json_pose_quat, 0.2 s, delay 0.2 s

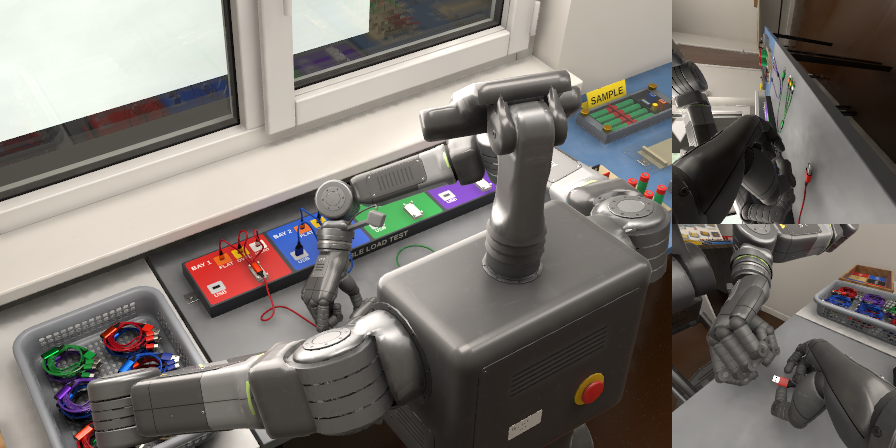R 352 9 31, -50 -17 -85, -30 95 -1, 11, tips 17 29 106, 18 66 108, 6 43 74, -10 40 66, -22 39 59. L 325 -1 44, 70 -8 -71, 1 99 -11, 5, tips 18 -32 106, 18 -62 108, 6 -43 74, -10 -40 66, -21 -39 59. Base. Camera -482 551 1160, 64 -39 -67, -52 -85 0
{"right": {"position": [0.352, 0.009, 0.031], "rotation": [0.271, 0.147, -0.950, 0.045], "gripper": 0.011, "thumb": [0.017, 0.029, 0.106], "index": [0.018, 0.066, 0.108], "middle": [0.006, 0.043, 0.074], "ring": [-0.010, 0.040, 0.066], "little": [-0.022, 0.039, 0.059]}, "left": {"position": [0.325, -0.001, 0.044], "rotation": [0.378, -0.016, 0.924, -0.052], "gripper": 0.005, "thumb": [0.018, -0.032, 0.106], "index": [0.018, -0.062, 0.108], "middle": [0.006, -0.043, 0.074], "ring": [-0.010, -0.040, 0.066], "little": [-0.021, -0.039, 0.059]}, "base": [0.000, 0.000, 0.000]}

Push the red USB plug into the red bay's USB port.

{"right": {"position": [0.347, 0.021, 0.005], "rotation": [0.272, 0.129, -0.953, 0.040], "gripper": 0.015, "thumb": [0.017, 0.026, 0.106], "index": [0.018, 0.069, 0.108], "middle": [0.006, 0.043, 0.075], "ring": [-0.010, 0.041, 0.065], "little": [-0.021, 0.039, 0.059]}, "left": {"position": [0.342, 0.006, 0.010], "rotation": [0.378, -0.017, 0.924, -0.051], "gripper": 0.000, "thumb": [0.018, -0.037, 0.106], "index": [0.019, -0.053, 0.108], "ring": [-0.010, -0.040, 0.065]}}
